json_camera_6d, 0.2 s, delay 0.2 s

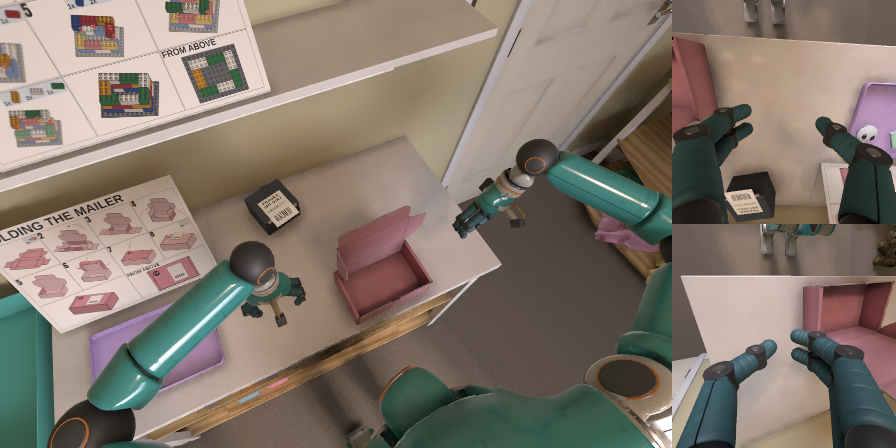R 321 12 828, -30 60 74, -85 19 -49, 15, tips 0 -17 146, 12 15 146, -12 15 146. L -131 180 751, 2 50 87, -91 37 -19, 71, tips 0 44 146, 12 -43 147, -12 -43 147. Base. Camera 891, -1 -49 -87
{"right": {"position": [0.321, 0.012, 0.828], "rotation": [0.434, 0.777, -0.457, -0.851, 0.186, -0.491], "gripper": 0.015, "thumb": [0.000, -0.017, 0.146], "index": [0.012, 0.015, 0.146], "middle": [-0.012, 0.015, 0.146]}, "left": {"position": [-0.131, 0.180, 0.751], "rotation": [0.413, 0.785, -0.461, -0.910, 0.368, -0.189], "gripper": 0.071, "thumb": [0.000, 0.044, 0.146], "index": [0.012, -0.043, 0.147], "middle": [-0.012, -0.043, 0.147]}, "base": [0.000, 0.000, 0.000]}

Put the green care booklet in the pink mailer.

{"right": {"position": [0.321, 0.012, 0.829], "rotation": [0.433, 0.777, -0.457, -0.851, 0.186, -0.491], "gripper": 0.015, "thumb": [0.000, -0.017, 0.146], "index": [0.012, 0.015, 0.147], "middle": [-0.012, 0.016, 0.147]}, "left": {"position": [-0.131, 0.180, 0.751], "rotation": [0.413, 0.785, -0.461, -0.910, 0.368, -0.189], "gripper": 0.126, "thumb": [0.000, 0.075, 0.146], "index": [0.012, -0.073, 0.147], "middle": [-0.012, -0.073, 0.147]}, "base": [0.000, 0.000, 0.000]}
